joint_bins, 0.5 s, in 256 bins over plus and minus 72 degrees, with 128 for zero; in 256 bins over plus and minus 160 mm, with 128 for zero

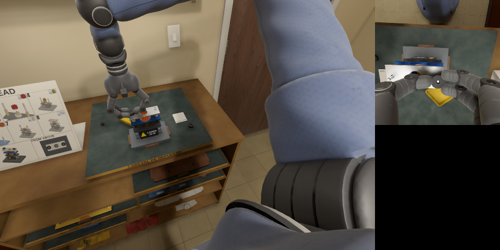R joints 123 36 -114 120 -74 20 98, 651 -153 166, 0 0 -100, 28 96 0, 16, tips 0 -21 158, 15 16 159, -15 17 159. Torso joints 628. Base. Camera 123 -52 587, 58 -41 -70, -57 -82 0

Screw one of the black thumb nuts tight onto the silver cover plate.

125 129 132 128 124 127 219 1 128 128 128 128 128 128 128 128 128 129 128 128 128
